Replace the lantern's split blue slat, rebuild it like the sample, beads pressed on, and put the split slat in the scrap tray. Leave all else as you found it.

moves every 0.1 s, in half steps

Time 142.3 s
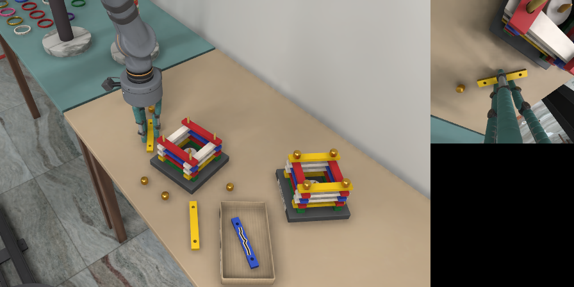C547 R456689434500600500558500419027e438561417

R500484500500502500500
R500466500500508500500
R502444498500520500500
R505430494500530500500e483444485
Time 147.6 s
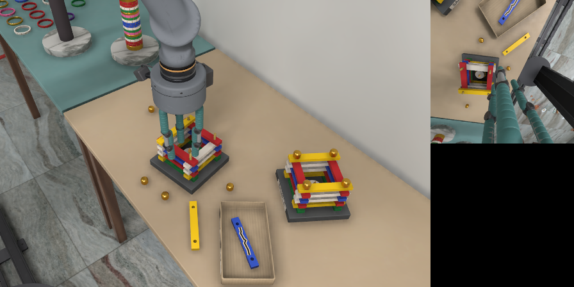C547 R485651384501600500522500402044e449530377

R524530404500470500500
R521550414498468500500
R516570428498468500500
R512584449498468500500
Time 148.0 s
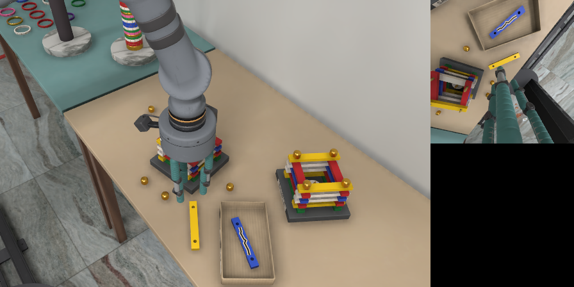C547 R489664366500600500545500411044e459537364

R507592467500470498500
R505584484500478498500
R501564494500486498500
R500538500
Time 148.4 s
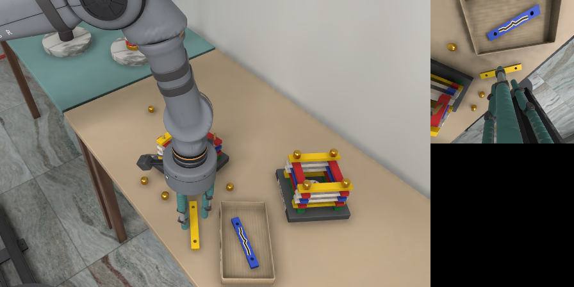C547 R490680362500600500558501418044e467551361

R500518500
R500506500500500500500
hold
hold
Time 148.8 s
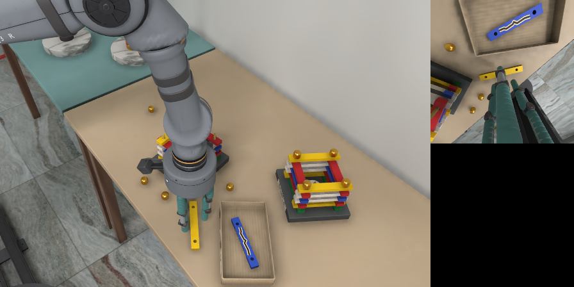C547 R490682362500600500558500418044e468553360

R500510502
R500520502
R500528502
R502528502
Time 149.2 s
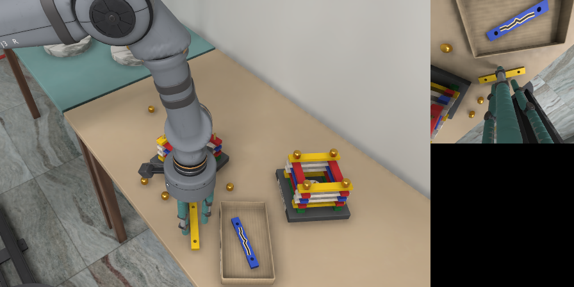C547 R490686363500600500558501418044e469556361

R500522500
R500516500
hold
hold
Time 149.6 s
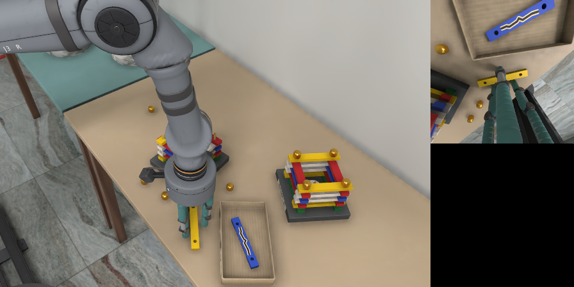C547 R490689363500600500558500418044e469560361

R500500500498500500475
hold
hold
hold
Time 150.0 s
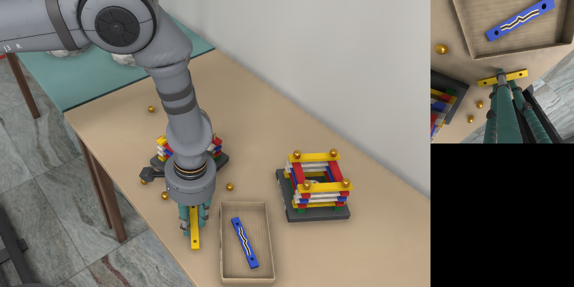C547 R490689363500600500558500418029e469560361

hold
hold
hold
hold
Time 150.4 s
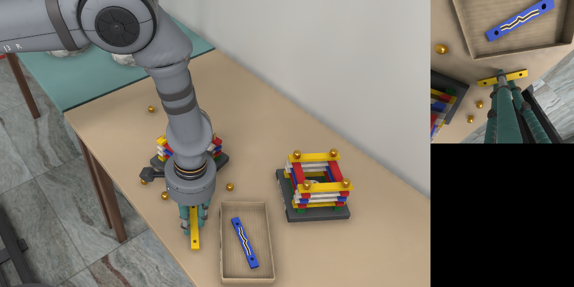C547 R490689363500600500558500418027e469560361

hold
hold
R500486500
R500470500500504500500
R498446504500514500500
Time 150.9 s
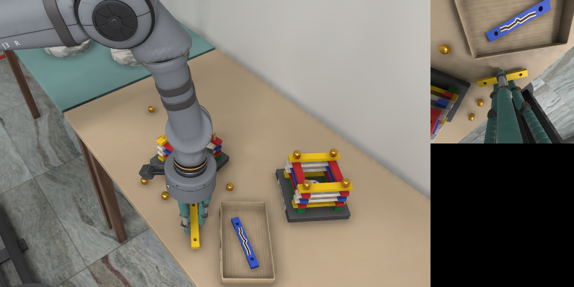C547 R490686363500600500557500418027e469557361

R499426512500524500500
R502420526500530500500
R503424536500534502500
R504434548500534502500
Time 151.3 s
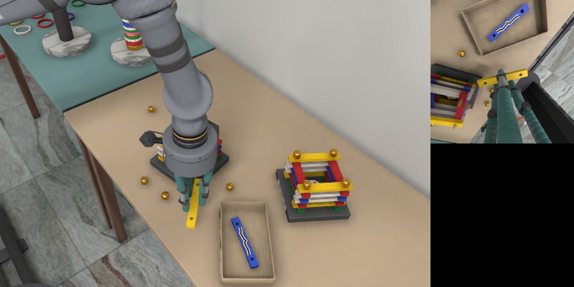C547 R490669368500600500538500407027e463543365

R505448558500534500500
R507460564500534500500
R508468570502534500500
R509476578502534500500
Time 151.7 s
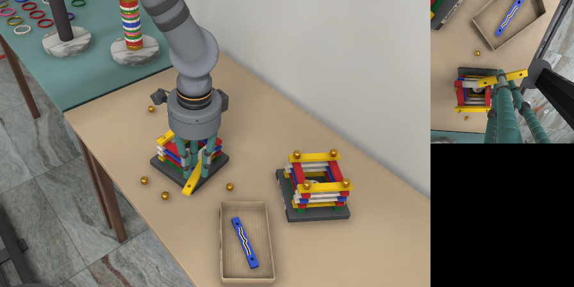C547 R491660379500600500516500401027e457538374

R507484586500534500500
R508492590500532500500
R509496588502528500500
R507506560502518500500
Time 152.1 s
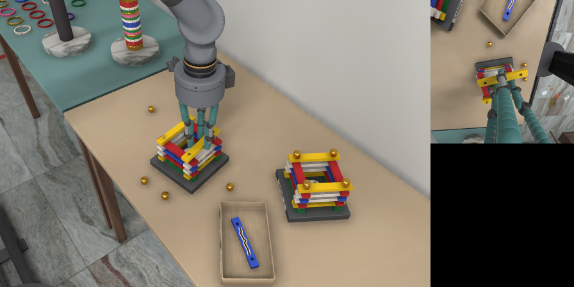C547 R493657400500600499488499401027e454542385

R505514532502510500500
R503512510
R500506502
R500504498
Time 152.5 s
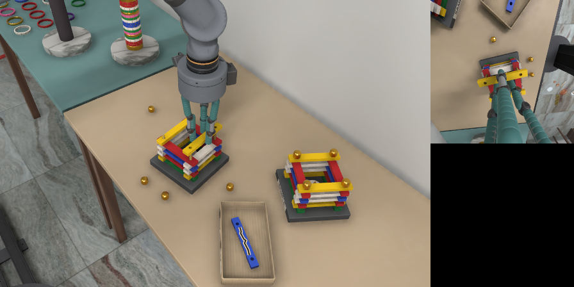C547 R494659404500600500483500401027e454545388

hold
hold
R500500500
hold
R500504502
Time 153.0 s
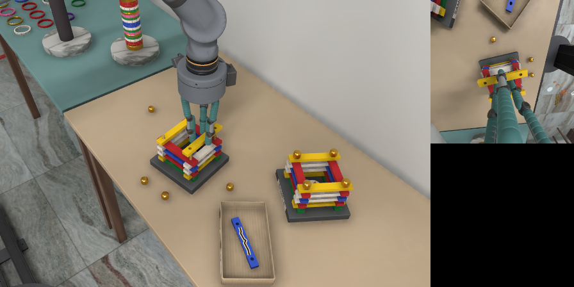C547 R494660404500600500484500401027e455545388

R502508502
R502510500
R500510500
R500512500
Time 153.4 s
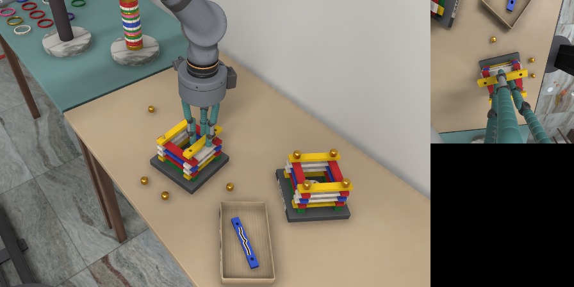C547 R494662404500600500484500401027e455547388

R500512500
R500510500
R500510500500500498500
R500510500
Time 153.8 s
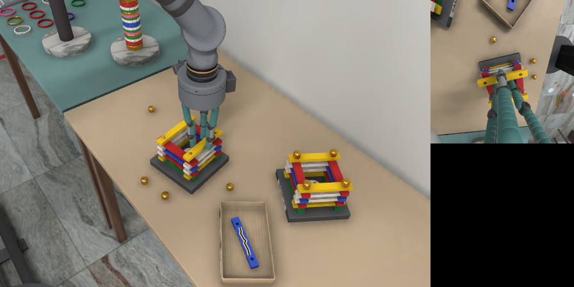C547 R494665404500600500484500401027e456548388

R500512500
R500510500
R500508500
R500504500
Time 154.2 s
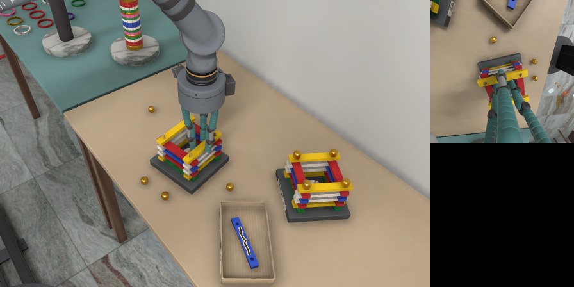C547 R494667404500600500484500401027e456550389

hold
hold
R500500500500500500516
hold
hold
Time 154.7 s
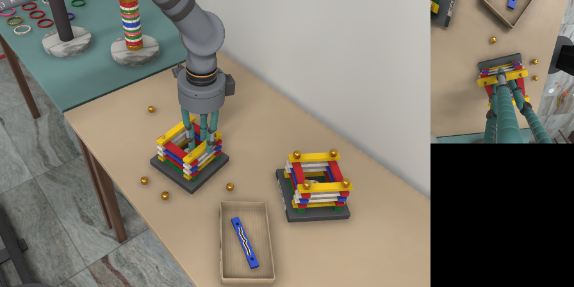C547 R494667405500600500484500401037e456550389

hold
hold
hold
R500492500500500500490
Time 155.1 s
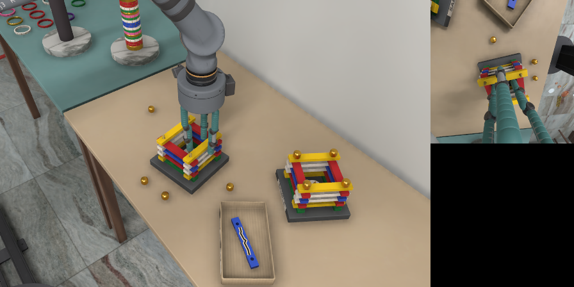C547 R494667404500600500484500401044e456550389

R500480500
R502460498500494500500
R505438494500484502500
R519434484498474502500
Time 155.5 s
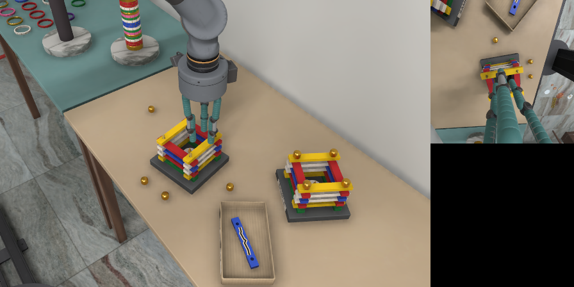C547 R495656404500600500492500400034e454544387

R538448471498468500500
R551476460500464500500
R564504450500464500500
R558530455500466500500
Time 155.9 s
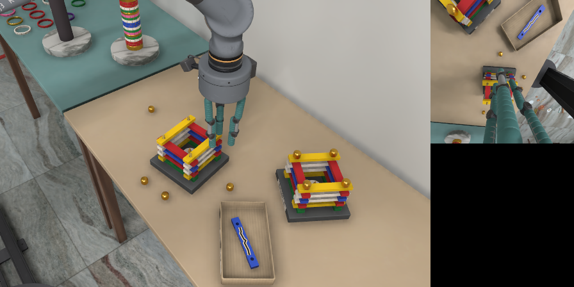C547 R507653394500600500518500402034e459544380

R540548469500470500500
R523558482500470500500
R515564489500468500500
R511572493500466498500
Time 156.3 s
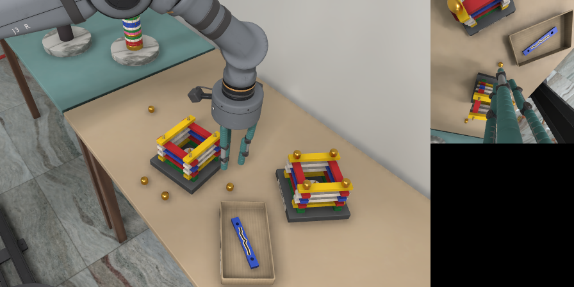C547 R512666390499600499542500409034e466556376

R508580495500466498500
R504572498502472498500
R502554500502484498500
R502536500500492498500
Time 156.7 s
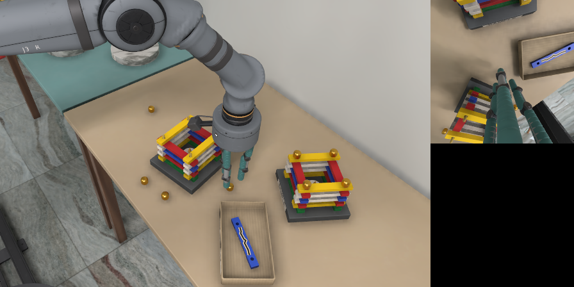C547 R512680390500600500557500418034e469568375

R502518500
R500506500
R500502500
hold
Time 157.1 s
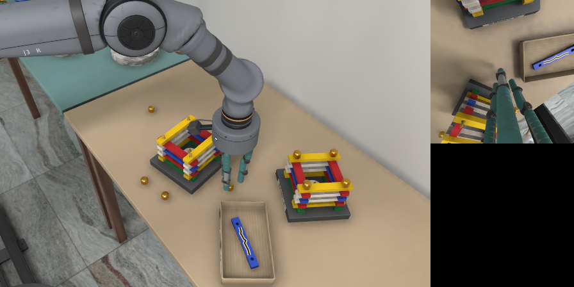C547 R513682390501600500558499418034e469570376

hold
R500508500
R500520500
R500528500
